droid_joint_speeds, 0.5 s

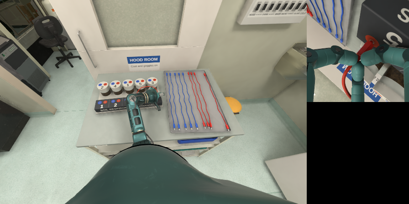R joints -8 20 89 -73 -86 -63, 611 -112 947, 65 -45 -61, 32 89 -33, 6, tips 0 -10 137, 12 7 133, -9 5 137. Torso joints 686. Base. Head -8 54. Camera 99 -10 1571, 58 -8 -81, -14 -99 0

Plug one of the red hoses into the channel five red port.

[0.06, 0.10, -0.07, 0.21, -0.09, -0.21, 1.00, 0.000, 0.006, -0.005, -0.004, -0.003, -0.002, 0.006, -0.003, -0.006, -0.001, 0.000, 0.000, 0.000, 0.00, 0.00]
